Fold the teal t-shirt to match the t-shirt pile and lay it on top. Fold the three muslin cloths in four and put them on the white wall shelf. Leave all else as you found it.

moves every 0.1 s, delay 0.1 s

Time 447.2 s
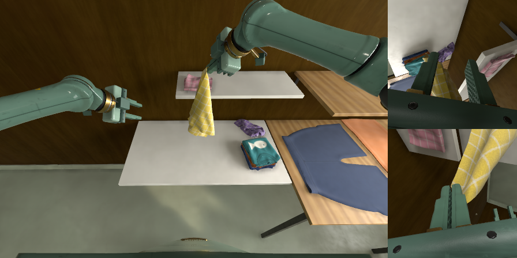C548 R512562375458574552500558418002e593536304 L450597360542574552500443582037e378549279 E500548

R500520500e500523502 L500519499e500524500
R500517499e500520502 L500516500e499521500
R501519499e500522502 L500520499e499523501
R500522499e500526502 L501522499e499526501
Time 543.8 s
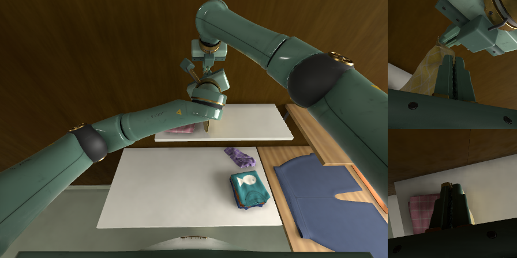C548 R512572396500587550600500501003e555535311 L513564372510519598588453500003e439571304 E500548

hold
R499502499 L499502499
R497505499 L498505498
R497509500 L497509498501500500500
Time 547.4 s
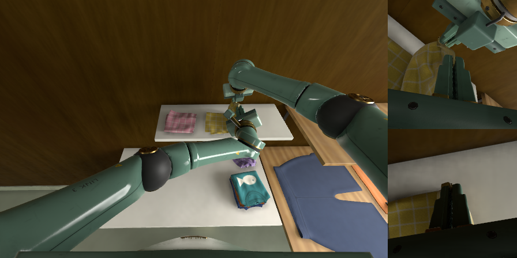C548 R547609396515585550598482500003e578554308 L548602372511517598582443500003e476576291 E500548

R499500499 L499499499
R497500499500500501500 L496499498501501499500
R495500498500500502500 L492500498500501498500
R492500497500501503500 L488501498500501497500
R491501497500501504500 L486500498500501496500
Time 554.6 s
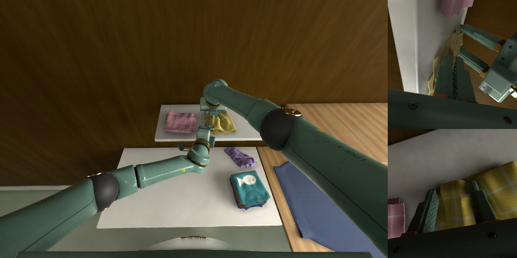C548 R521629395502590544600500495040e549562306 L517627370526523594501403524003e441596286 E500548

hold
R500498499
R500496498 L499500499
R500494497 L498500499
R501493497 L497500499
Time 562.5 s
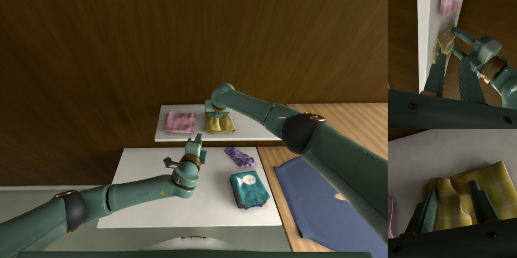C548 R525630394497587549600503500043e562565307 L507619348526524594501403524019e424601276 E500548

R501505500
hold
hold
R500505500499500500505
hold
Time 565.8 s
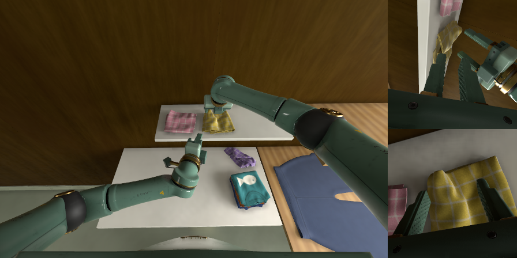C548 R525619388498587549600502500064e573562306 L507619348526524594501403524019e424601275 E500548

R516475479
R517475478
R515479480
R512484485
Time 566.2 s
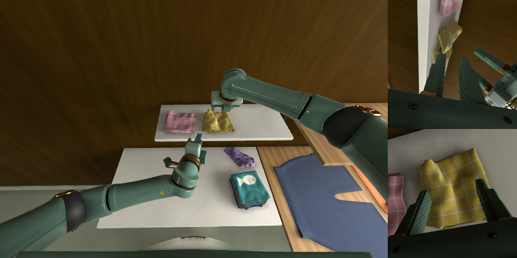C548 R531609380498587548600502500061e586558304 L507619348526524594501403524019e424601276 E500548

R506491492
R502497497
hold
hold
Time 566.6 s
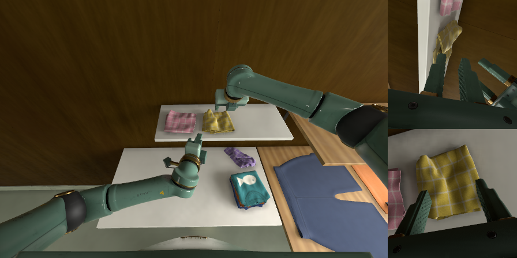C548 R533607378498588548600502500061e589557303 L507619348526524594501403524019e424601276 E500548

R496502505501500500497
R490505510503500500493
R484510516504500500500
R481512520505500500488
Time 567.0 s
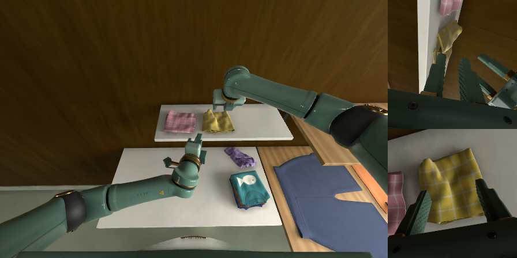C548 R529609382498586551600502500061e584559305 L507619348526524594501403524019e424601276 E500548

R482513521506500501500
R484513519506500501494
R487514516506500500500
R490513514506500500500
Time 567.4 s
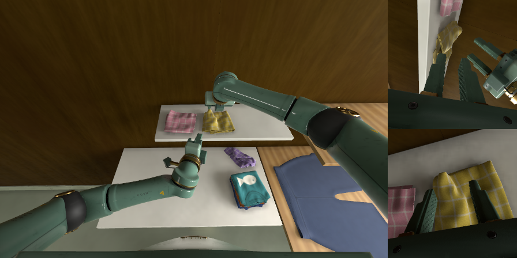C548 R523615390498582557600502500045e574562306 L507619348525524594501403524019e424601275 E500548

R492514511505500500500
R494514509
R496514507
R498513506501500500497
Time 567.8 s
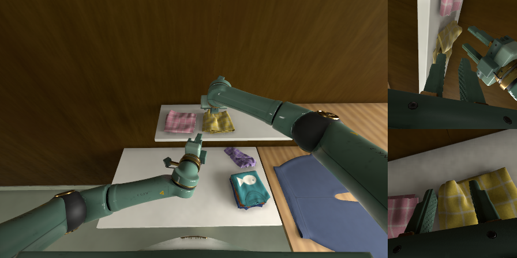C548 R520621394498580560600502500045e567564306 L507619348525524594501403524019e424601275 E500548

R499512504
R499511502
R500510501
R500509500
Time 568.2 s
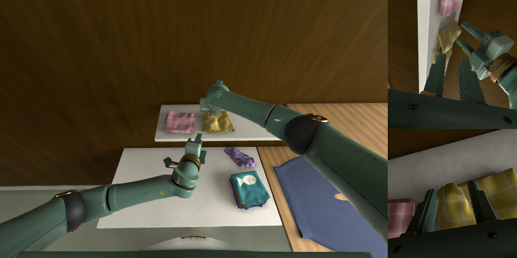C548 R520626396498580560600502500042e564566306 L507619348526524594501403524019e424601276 E500548

R500507500
R499504500
hold
hold
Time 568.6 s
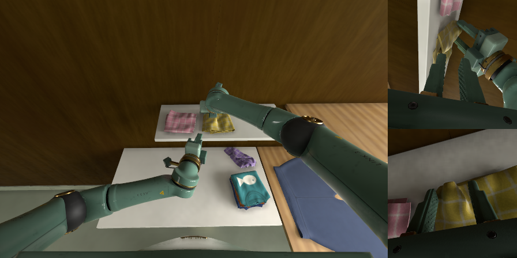C548 R520628396498580560600502500042e562567305 L507619348526524594501403524019e424601276 E500548

hold
R501500499500500500490
R501499499500500501480
hold
hold
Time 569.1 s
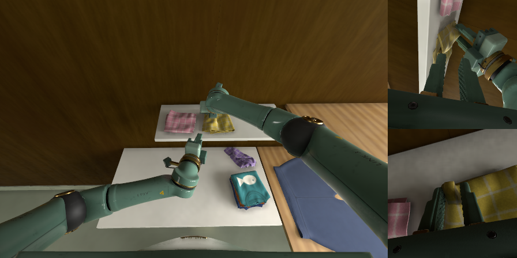C548 R520628396497580560600503500022e563567305 L507619348526524594501403524019e424601276 E500548

hold
R499500500500500500490
R499500499500500500490
hold
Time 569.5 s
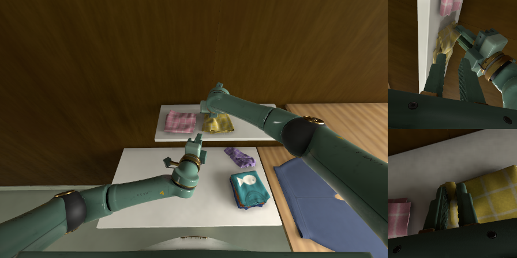C548 R520628396497580560600503500013e563567305 L507619348526524594501403524019e424601276 E500548

hold
hold
R500499500500500500495
hold
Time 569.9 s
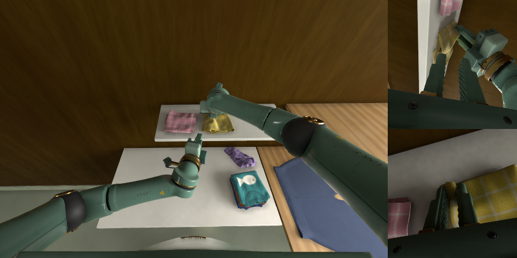C548 R520628396497580560600503500013e563567305 L507619348526524594501403524019e424601276 E500548

R500499500
hold
R500500499500500500494
hold
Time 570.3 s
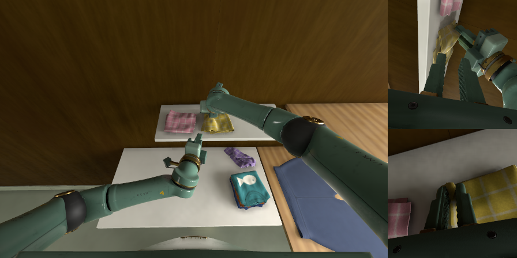C548 R520628396497580560600503500009e563567305 L507619348526524594501403524019e424601276 E500548

R500500500500500500495
R500499500500500500495
hold
hold
hold
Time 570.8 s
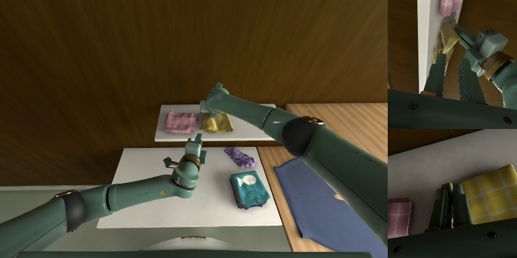C548 R520628396497580560600503500004e563567305 L507619348526524594501403524019e424601276 E500548

R501500499500500500490
hold
R500500500
hold
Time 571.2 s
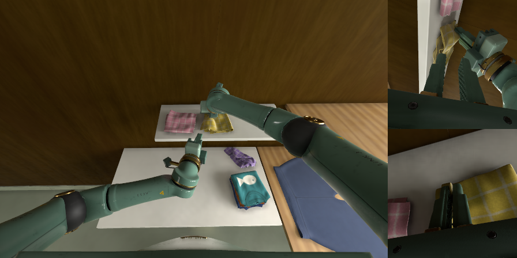C548 R520628396497580560600503500004e563567305 L507619348526524594501403524019e424601276 E500548

hold
hold
hold
R501497499499500500500
R502494499497500500500
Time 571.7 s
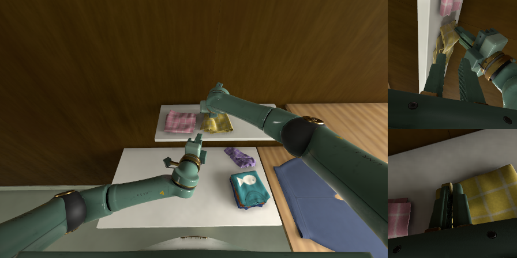C548 R520627396497580560600503500004e563567305 L507619348526524594501403524019e424601276 E500548

R504491499495500500500
R505489499494500500500
R506489499493500500500
R507489498493500501500
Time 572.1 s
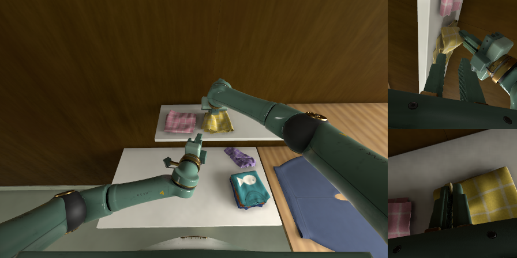C548 R522624395497585553600503500004e563564307 L507619348526524594501403524019e424601276 E500548

R507488498494500502500
R508489499494500502500
R506491499495500502500
R504494499496500501500
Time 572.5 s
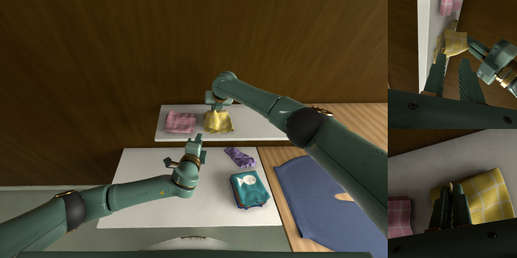C548 R525619395495589546600506500004e564561308 L507619348526524594501403524019e424601276 E500548

R503497499
hold
hold
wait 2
R500498500499499503500 L501500502501501500503
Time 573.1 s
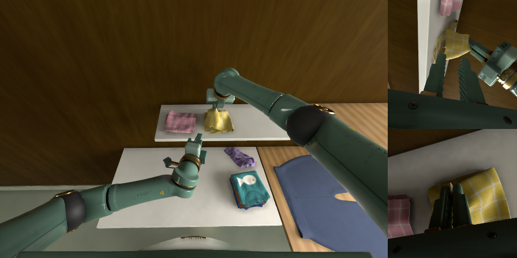C548 R526619395495590544600506500004e564561308 L507619348526524594501403524019e424601276 E500548

R501496500499499505500 L502501504502502499507
R504493500498500508500 L503502507503503499500
R504492499497500510500 L504503509503505499503
R504492499497499511500 L505502510504506499500
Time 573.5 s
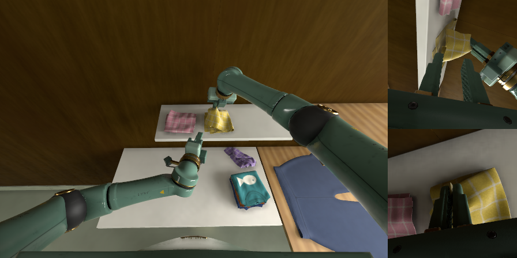C548 R526617395487590542599515500004e568560307 L508620350529521594501402521029e423600277 E500548

R504492499497499511500 L505502511504506498504
R504492499497499512500 L505502511504505498500
R504492499497499511500 L505503510503505499500
R503494499498499509500 L505503507502505499500
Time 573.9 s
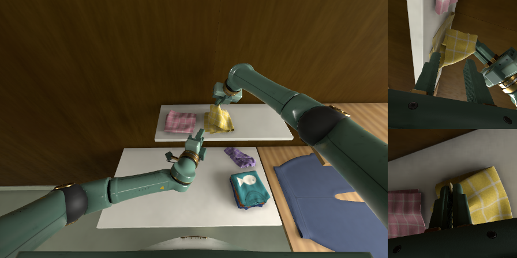C548 R528614395472588538595530501004e572561307 L510621355536515592500401516033e424598280 E500548

R502495499498500507500 L503501505502503499500
R501497499499500504500
L500500500500501500500
hold
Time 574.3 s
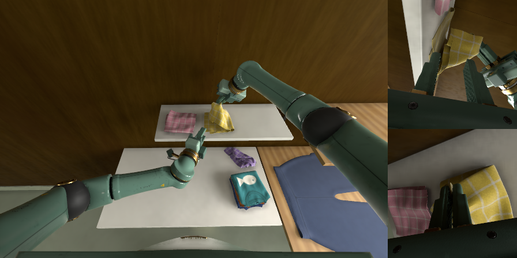C548 R529612394464586536592538500004e573561306 L511622357540512591500401514033e424597281 E500548

hold
hold
L500499500500500500503
L501499503500498500500
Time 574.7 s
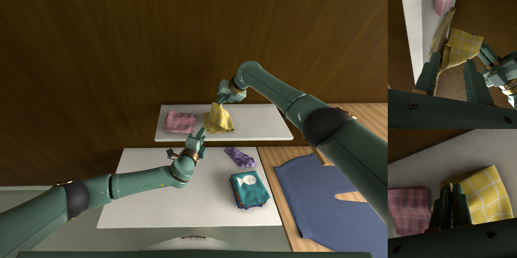C548 R529612394464586536593538500004e573561307 L511622357540513591500401514035e424597281 E500548

L502499507499496501503e508498505
R500499499 L504499512497495501500
L505498515496493501503
R500499498 L504499516496492502500
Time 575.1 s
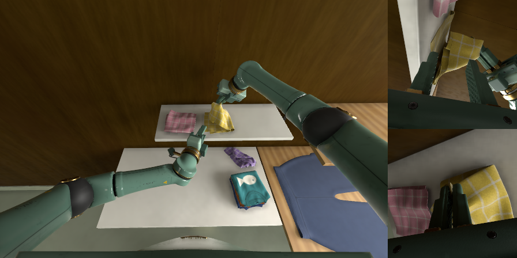C548 R528612394464586536593538500004e573561307 L512621361535515592500401517042e429597283 E500548

Re504497500 L504499515496492502504
R499499497 L503499515496492502500
R499499496 L504499514496493502500
R499500494 L504499514498495501500
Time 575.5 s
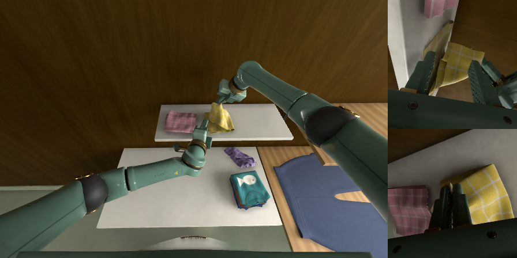C548 R528612394465586536593538500004e575561306 L514621367524522595500403522046e437596285 E500548

R499500493 L503499515499497500500
R498500491 L502501514
R497500490 L502501511
R497501490 L501500506
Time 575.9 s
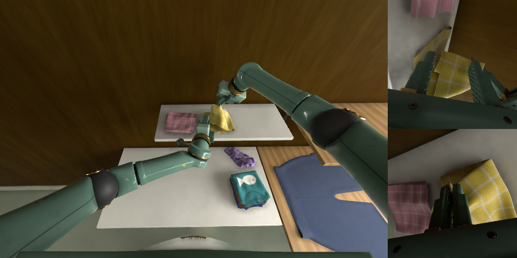C548 R528612391465586536593538500004e579562305 L515622374520523595500403524046e442594287 E500548

R498501492 L501499502
R499502495
R499503497 L500500500
hold
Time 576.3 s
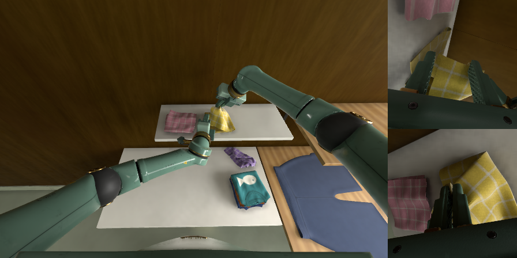C548 R527613388465586536593538500004e581563304 L515622375521523595500403524046e443594288 E500548

hold
hold
hold
hold
